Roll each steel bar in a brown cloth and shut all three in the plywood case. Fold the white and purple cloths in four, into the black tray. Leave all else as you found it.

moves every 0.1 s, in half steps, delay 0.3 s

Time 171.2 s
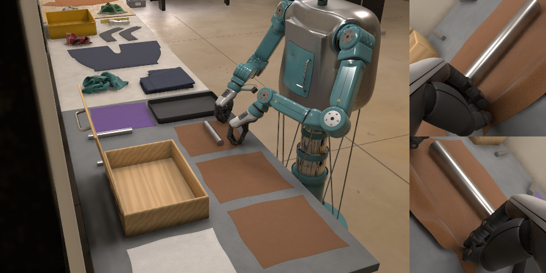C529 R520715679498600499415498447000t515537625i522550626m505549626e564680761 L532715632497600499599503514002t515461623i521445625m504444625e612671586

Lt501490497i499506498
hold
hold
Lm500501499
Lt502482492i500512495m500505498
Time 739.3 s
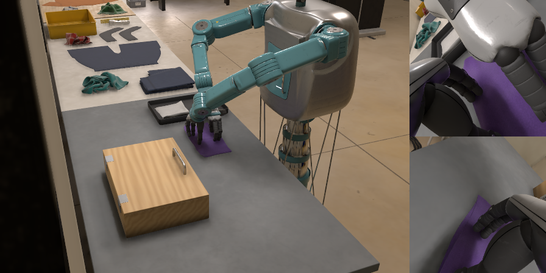C529 R509714646500600499528499404060t515510624i521584625m504584625e499634733 L490714638500600501541501409059t515490625i521416626m504416626e549624590

Lm500499500
hold
hold
Rt501501500
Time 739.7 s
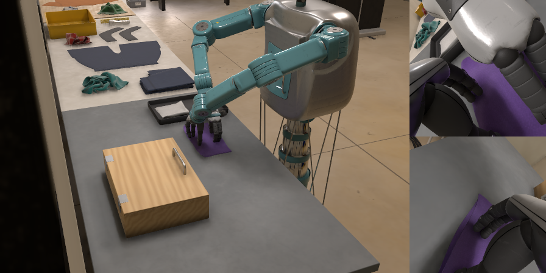C529 R509715646500600499528499404061t515509624i521584625m504584625e499634732 L490715638500600501541501409060t515491625i521416626m504416626e549625590

hold
Rt500502500i500499500m500498500 Lt500498500i500501500m500501500
Rt500503500 Lt500492500i500505500m500503500
Rt500505500i500497500m500499500 Lt501487499i499508499m500505499
Rt501509500i500495500m500498500 Lt501486498i499509499m500505499
Rt501514500i500492500m500496500 Li500507499m500506499
Rt501516499i500490500m500495500 Lt500495500m500505500
Rt501515498i500490499m500494499 Lt500499500i500502500m500503500
Rt500509498m500495499 Lt499504501i500498501m500499501
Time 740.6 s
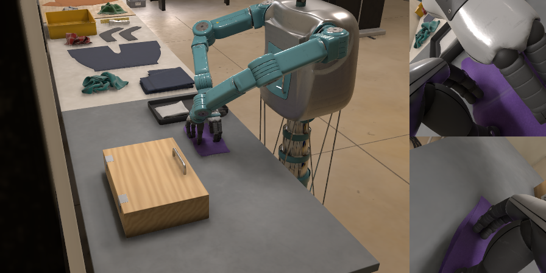C529 R509715646500600499528499404054t515513624i521581625m504582625e499634732 L490715638500600501541501409041t516479623i521424625m504421625e549625590

Rt500503500m500495500 Lt499508501i500495501m500496501
Rt500499501 Lt499510501i500494501m500495501
Rt500497501i500500501 Lt499509500
Lt500507500i500496500m500497500
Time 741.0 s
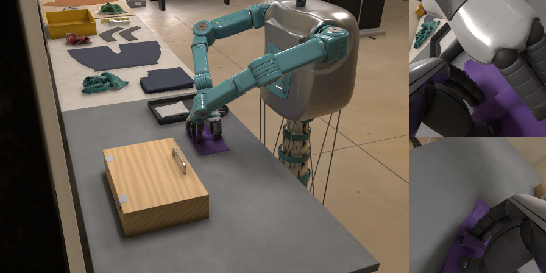C529 R509715646500600499528499404031t516528623i521571624m504575624e499634732 L490715638500600501541501409038t516478624i521425625m504424625e549625590

Rm500499500 Lt500505500
Li500497500
Rt499497501i500501500 Lt500496500i500502500m500501500
Rt499494501i500504500m500502500 Lt500490500i500506500m500503500
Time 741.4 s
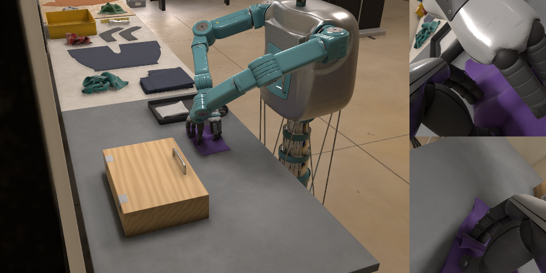C529 R509715646500600499528499404030t516527623i521570625m504573625e499634732 L490715638500600501541501409052t515487624i521421626m504420625e549625590

Rt499491501i500507500m500505500 Lt500484499i500510499m500505499
Rt500490501i500508501m500506501 Lt501484498i500510499m500505499
Rt500490501i500506501 Lt500491499m500505500
Rt500491500i500504500m500502500 Lt500498500m500504500
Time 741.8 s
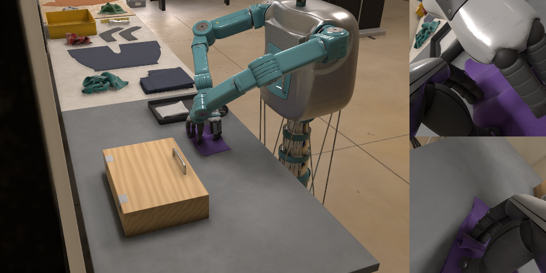C529 R509715646500600499528499404033t515525624i521572625m504573625e499634732 L490715638500600501541501409045t515483624i521423625m504421625e549625590

Rt500492500i500503500 Li500501500
Lt499502500m500502500
Rt500499500i500501500 Lt499502500
Rt500507500i500496500m500498500 Lt499506501i500497501m500499501
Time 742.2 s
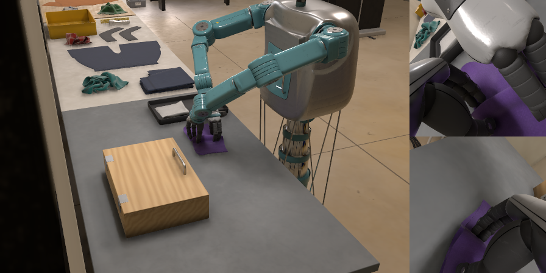C529 R509715646500600499528499404048t515516624i521578625m504578625e499634732 L490715638500600501541501409028t516472623i521431625m504427625e549625590

Rt501514499i500492499m500496499 Lt500509501i500494501m500496501
Rt501520497i500488498m500494499 Lt500510501i500493500m500495500
Rm500495499 Lt500508501i500493500m500495500
Rt501506499i500496500m500496500 Lt500507500i500494500
Rt500499501
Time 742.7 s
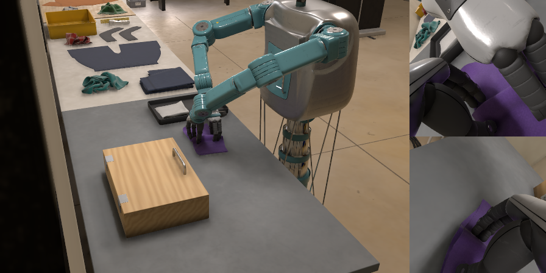C529 R509715646500600499528499404039t515521624i521574625m504576625e499634732 L490715638500600501541501409036t515478624i521428625m504426625e549625590

Rt500496502i500500501 Lm500501500
Ri500501501 Lt500498500i500500501m500501500
Rt500493502i500504501m500502501 Lt500490500i500505500m500502500
Rt499490502i500507501m500504501 Lt501483498i500510499m500505499
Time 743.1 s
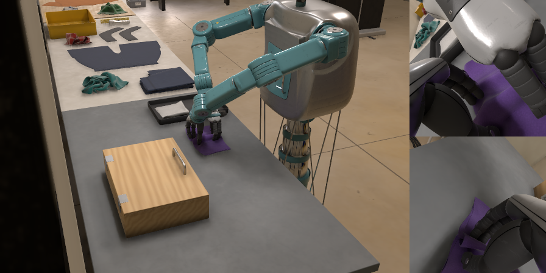C529 R509715646500600499528499404024t516531622i521568624m504571624e499634732 L490715638500600501541501409047t515484624i521422625m504422625e549625590

Rt499489501m500504501 Lt501479496i500513498m500506499
Rt500489500i501506500 Lt501487497i500509498m500506499
Rt500490500i501504500 Lt500496500i500504500m500504500
Ri501504500 Lt499503502i500500501
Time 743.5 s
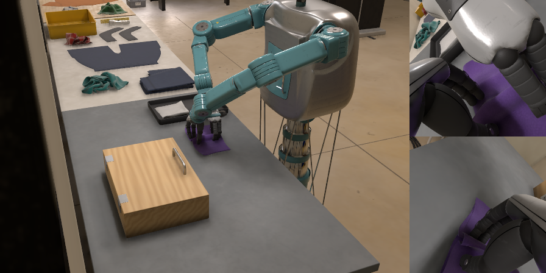C529 R509715646500600499528499404030t515527624i521570625m504573625e499634732 L490715638500600501541501409036t516476624i521426625m504425625e549625590

Rt500494501m500501500 Lt499505502i500499501
Rt500501500i500499500m500499499 Lt499505501i500498500
Rt501509499i500495499m500497499 Lt499507501i500495501m500498501
Rt501516498i499491499m500495499 Lt499510501i500493501m500496501
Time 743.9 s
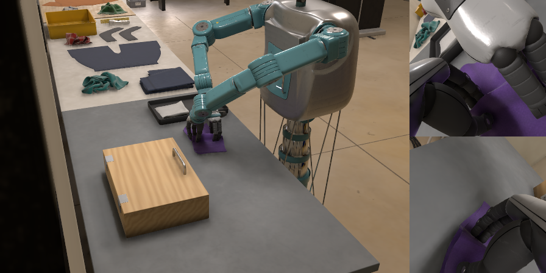C529 R509715646500600499528499404043t515518624i521576625m504575625e499634732 L490715638500600501541501409018t516466622i521434624m504431624e549625590

Rt502520496i499488498m500494499 Lt499511501i500493501m500496501
Rt501514497i500492499 Lt500509501i500494500m500496500
Rt500504500i500496500m500496500 Lt500507501i500495501
Rt499497502i500500501 Lt500505500m500498500
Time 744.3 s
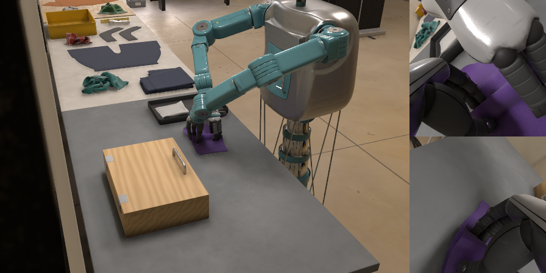C529 R509715646500600499528499404034t515523623i521572624m504572625e499634732 L490715638500600501541501409027t515472623i521431625m504429625e549625590

Rt499495502i500501501 Lt500505500i500497500
Rt499496502i500502501m500500501 Lt500498500i500501500
Rt499493502i500504501m500502501 Lt500491499i500505499m500502500
Rt499490502i500507501m500505501 Lt501483497i500509498m500504499
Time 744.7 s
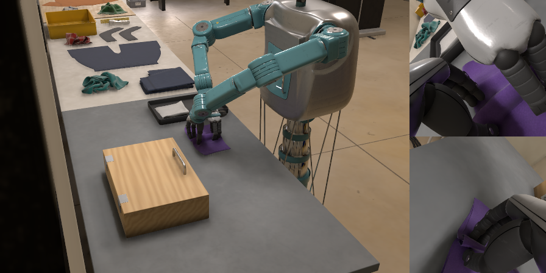C529 R509715646500600499528499404017t516534622i521565624m504567624e499634732 L490715638500600501541501409040t515481624i521426626m504425625e549625590

Rt500489501 Lt502478495i500513497m500507498
Rt500489501i501506501m500504500 Lt501486497i500509498m500505499
Rt500491501 Lt500497500i500503500
Rt500492501i501504501 Lt499504502i500499501m500501501
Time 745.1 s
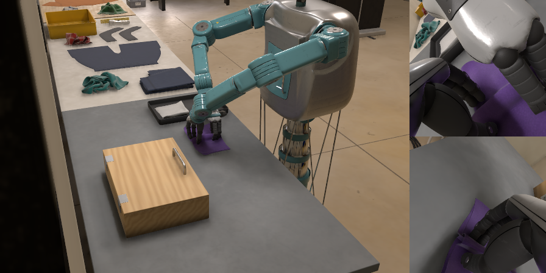C529 R509715646500600499528499404023t515530624i521567625m504569625e499634732 L490715638500600501541501409031t515474623i521430625m504427625e549625590

Ri500503500 Lt499506502i500498501
Rt500499500i500499500m500498500 Lt499505502i500498501m500500501
Rt500504500i500497500m500499500 Lt499507502i500496502m500499501
Rt501509499i500493499m500498500 Lt499510502i500494502m500497501
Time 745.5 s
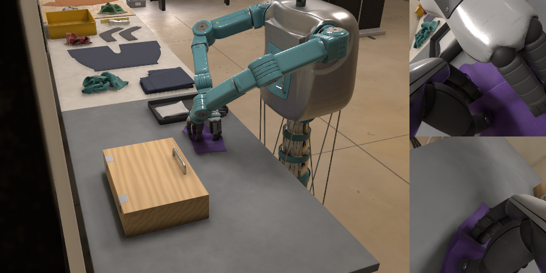C529 R509715646500600499528499404036t515522624i521572626m504573625e499634732 L490715638500600501541501409013t516463621i521437623m504432624e549625590

Rt501514497i499491498m500497499 Lt500510502i500494501
Rt501513497i499492498 Lt500509501i500494500
Rt500505499i500497499 Lt500507500i500495500
Rt500499501 Lt500506500
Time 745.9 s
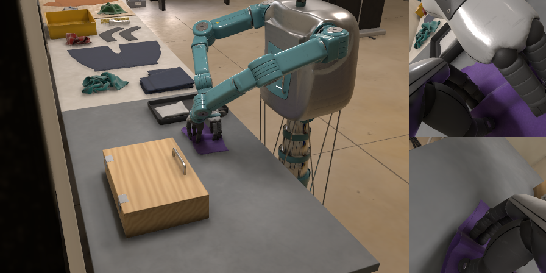C529 R509715646500600499528499404030t515525624i521569625m504571625e499634732 L490715638500600501541501409025t515472624i521433625m504431625e549625590

Rt500496502i500502501m500500501 Li501498500
Ri500502501 Lt500498500i501500500m500501500
Rt499494501i500503501 Lt500490499i500504499m500503499
Rt499493501i500504501m500501500 Lt501483497i499509498m500505498
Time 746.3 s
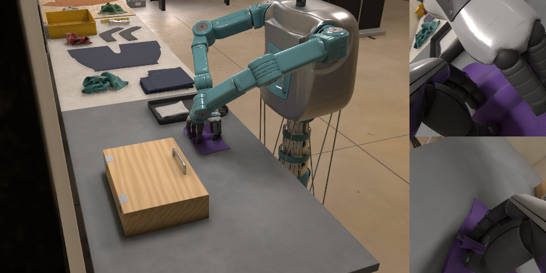C529 R509715646500600499528499404018t516533623i521564624m504568624e499634732 L490715638500600501541501409035t515479624i521429625m504429625e549625590

Rt499493501i500504501 Lt501481495i499512497m500506498
Ri500502501m500499500 Lt501484495i500511498m500506499
Ri501502501 Lt501493498i500505499
Rt500500501i501500500m500500501 Lt500501501i500500501
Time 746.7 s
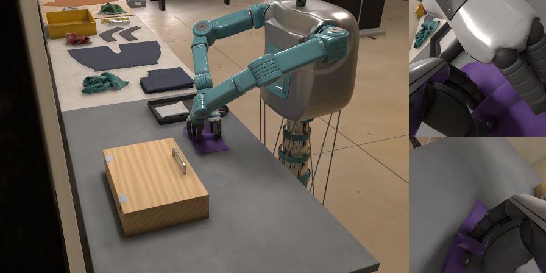C529 R509715646500600499528499404024t515529623i521567625m504569625e499634732 L490715638500600501541501409014t516464622i521437623m504434624e549625590

Rt501505499i500497499m500499499 Lt499505503m500500501
Rm500499499 Lt499505502i500498501
Rt500503500m500499500 Lt499505502i500498501
Ri500500501 Lt500504501
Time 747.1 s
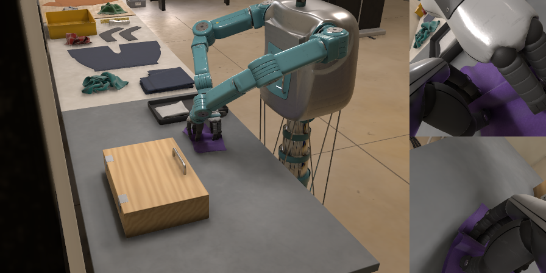C529 R509715646500600499528499404024t515528624i521566625m504568625e499634732 L490715638500600501541501409006t516460621i521440623m504438624e549625590

Lt500504501i500498501
Lt500503501i500498501m500500501
Rm500499500 Lt500503501i500498501
Rt500499500 Li500498501
hold
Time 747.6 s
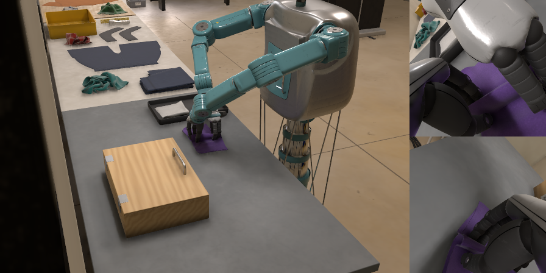C529 R509715646500600499528499404020t515531624i521564625m504567625e499634732 L490715638500600501541501409013t515466623i521439624m504437624e549625590

hold
Lt500502500i500498500m500499500
Rt500497501i500502500 Lt500504500i500497500m500497500
Lt500505501i500496501m500496500
Rt500496501 Lt500505501
Ri500502501 Lt500504501i501497501
Rt500498500 Lt500500501i501500500
Rt500502500i500499500m500499500 Lt500500501i500499500m500501500
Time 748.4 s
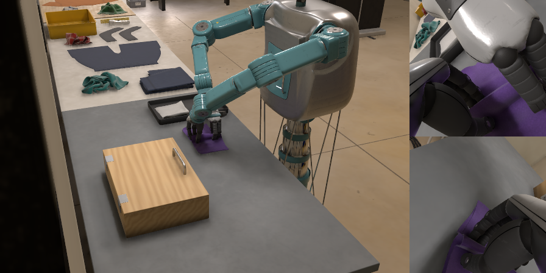C529 R509715646500600499528499404021t515530624i521565625m504566625e499634732 L490715638500600501541501409022t515471624i521435625m504434625e549625590

Rt500507499i500496499m500497500
Rt501509498i500495498m500497499 Lt500501500
Rt501511497i500493498m500496499 Lt500499499i500502500m500502500
Rt501509498i500494499m500496499 Lt500494499m500501500
Rt500506498 Lt501490498i500505499m500502500
Rt500503499 Lt501487497i500507498m500502499
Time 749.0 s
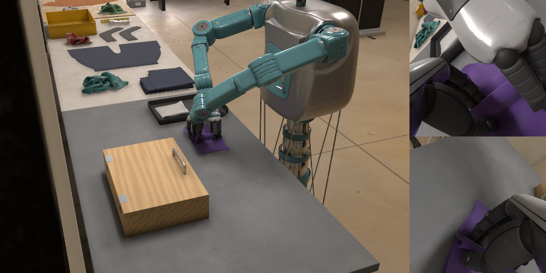C529 R509715646500600499528499404012t516536623i521561624m504564625e499634732 L490715638500600501541501409022t515471625i521435625m504435625e549624590

Rt500502500 Lt501488496i500508497m500504498
Ri500498500 Li500506498m500503499
Rt501504499i500496499m500498500 Lt500493498i500505499m500503500
Rt501508497i500494498m500496499 Lt501489496i499507498m500503499
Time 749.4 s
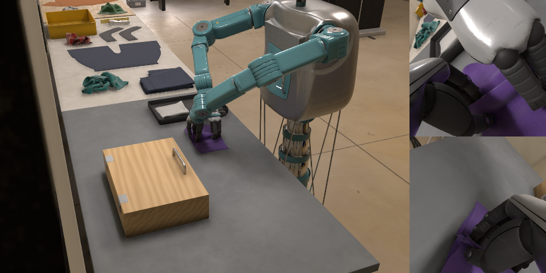C529 R509715646500600499528499404006t516540622i521559624m504561624e499634732 L490715638500600501541501409007t516461622i521441624m504437624e549625590

Li499508498m500504499
Rt501506498m500497499 Lt501490497i499507498
Rt501504499i499496499 Lt500493498i500506499m500502500
Rt501503499 Lt500495499i500504499
Ri500497500m500498500 Lt500497499i500503499m500501500
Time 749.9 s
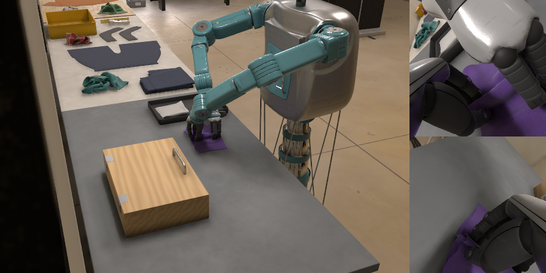C529 R509715646500600499528499404004t515540622i521558624m504560624e499634732 L490715638500600501541501409002t516458622i521442624m504440624e549625590

Rt501502500m500499500 Lt499500500i500501500
Rt501508498i500494498m500497499 Lt500495499i500504499m500502500
Rt501512496i499492497m500495498 Lt501488496i500509497m500504499
Rt502513495i499491496 Lt501487495
Lt501487495i499510497m500505498
Ri500491497
hold
Lt501486494
Rm500496499 Li500511496
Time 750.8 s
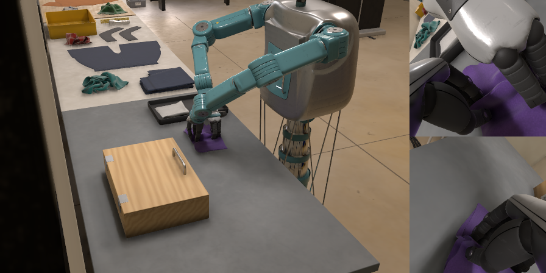C529 R509715646500600499528499404002t514541622i520557624m504559624e499634732 L490715638500600501541501409001t516458623i521442625m504442625e549625590

hold
R501500503 L498498499
R501494503t502512496m501495498 L500494500
R499488502 L500488500
R500484500 L500484500
R500482500 L500482500
R500480500t502512495i499490496 L498480499
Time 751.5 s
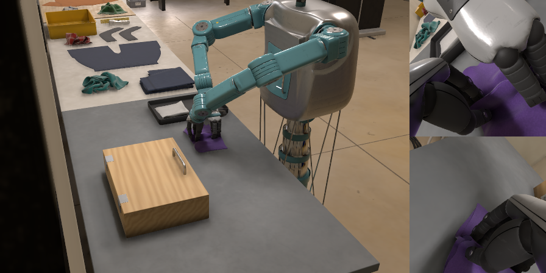C529 R509714646500600499528499404002t515541622i521557624m504558624e499634733 L490714638500600501541501409001t517459623i522443625m504442624e549624589

R500476500 L498476499
R501474498 L500474500
R500472500 L500472500
R502474501 L500474500
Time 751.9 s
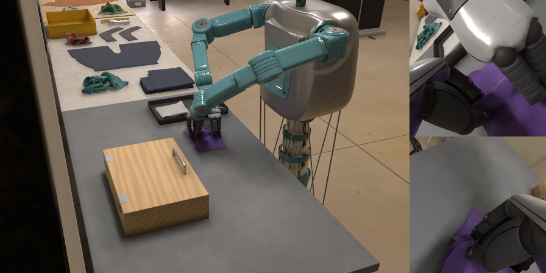C529 R509711646500600499528499404001t515541623i521557624m505558624e498632733 L490710638500600501541501409001t517459623i522443625m504443624e549621589

R500484500 L500482500
L500494500
R500500500
hold
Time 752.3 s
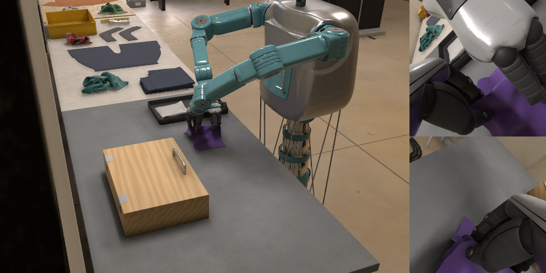C529 R509705646500600499528499404001t514541622i520557624m505558624e498628735 L490705638500600501541501409001t517459623i522443625m504443624e549616587

hold
R500490500 L500490500
R500472500 L499472502
R499460502e495470507 L499460502
R500458504 L499460502
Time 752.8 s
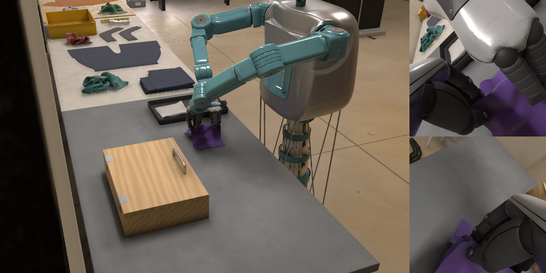C529 R509704646500600499528499404001t514541622i520557624m505558624e498628735 L490704638500600501541501409001t517459623i522443625m504443624e549616587

R500462504 L498462504
R498464504 L498464504
R498466506 L498466506
R499470508 L497468507
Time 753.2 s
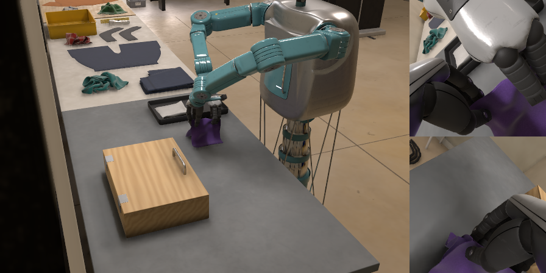C529 R509697646500600499528499404001t514541622i520557624m505558624e497623736 L490697638500600501541501409001t517459623i522443625m504443624e550610587

R498470510 L495470511
R496470514 L496472516
R494472519 L494472519
R493474523 L493474521
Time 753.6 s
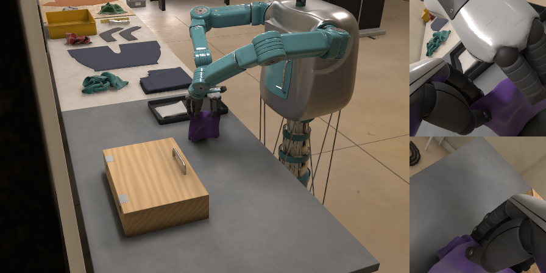C529 R509689648500600499528499404001t514541622i520557624m505558624e496618739 L490689640500600501541501409001t517459623i522443625m504443624e550603587

R494476526 L492474525
R493476527 L492476529
R492478529e503482529 L491478531e494498510
R491480533 L491480533e494506510
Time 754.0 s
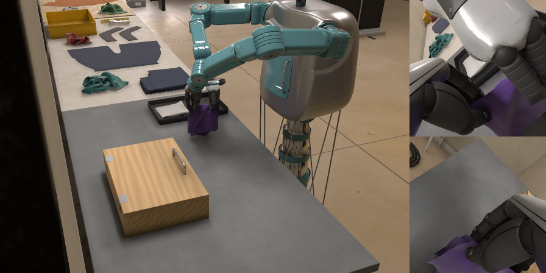C529 R507683652500600499528499404001t514541622i520557624m505558624e496616745 L488683644500600501541501409001t517459623i522443625m504443624e549599590

R492486525 L493486523e494502510
L495494511e498500506
R499500502
hold
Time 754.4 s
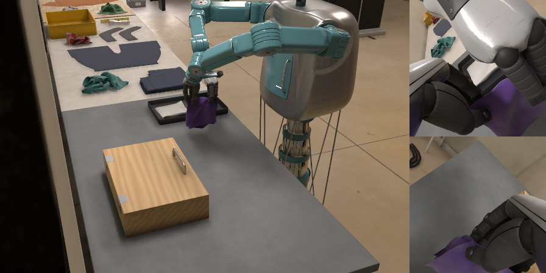C529 R506679658500600499528499404001t514541622i520557624m505558624e497613750 L487679650500600501541501409001t517459623i522443625m504443624e548599592

hold
hold
hold
hold
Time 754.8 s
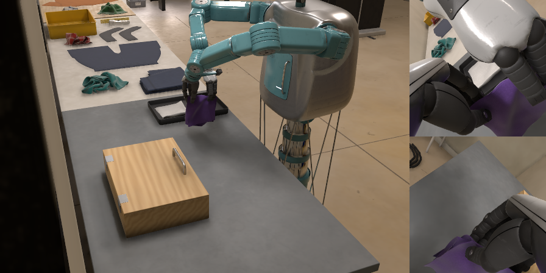C529 R505678659500600499528499404001t514541622i520557624m505558624e497613751 L486678651500600501541501409001t517459623i522443625m504443624e547599593

hold
hold
hold
L500500500
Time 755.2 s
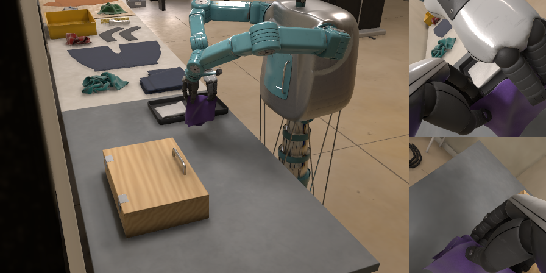C529 R505678659500600499528499404001t514541622i520557624m505558624e497613751 L486678651500600501541501409001t517459623i522443625m504443624e547599593

hold
hold
hold
hold
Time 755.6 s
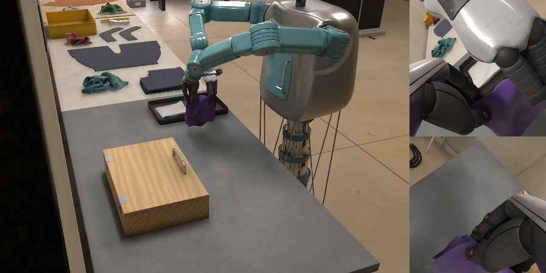C529 R505678659500600499528499404001t514541622i520557624m505558624e497613751 L486678651500600501541501409001t517459623i522443625m504443624e547599593

hold
hold
hold
hold
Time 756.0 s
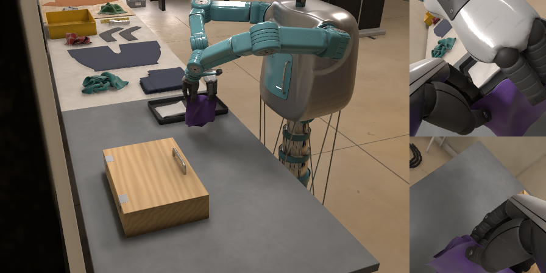C529 R505678659500600499528499404001t514541622i520557624m505558624e497613751 L486678651500600501541501409001t517459623i522443625m504443624e547599593

hold
hold
hold
hold
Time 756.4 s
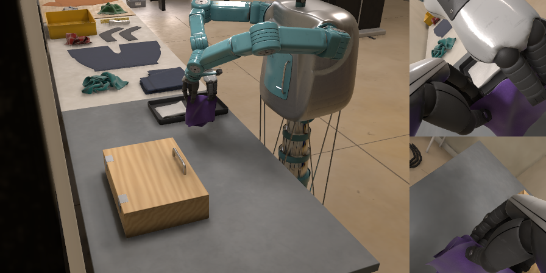C529 R505678659500600499528499404001t514541622i520557624m505558624e497613751 L486678651500600501541501409001t517459623i522443625m504443624e547599593

hold
hold
hold
hold
